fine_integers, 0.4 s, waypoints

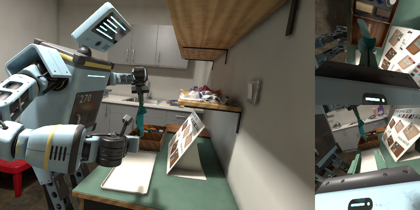R 407 -229 1020, -9 98 -17, 100 9 1, 39. L 310 270 1081, 14 0 -99, 99 -3 14, 3. Base. Camera 613 -847 1259, -17 97 -15, 98 18 9
40683,-22879,102048,-12573,-13877,-10724,3890,30972,27032,108118,21778,21189,1622,269,0,0,0

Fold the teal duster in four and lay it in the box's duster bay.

40679,-22887,102042,-12574,-13875,-10722,3890,30973,27030,108123,21766,21193,1631,0,8,-22,-2
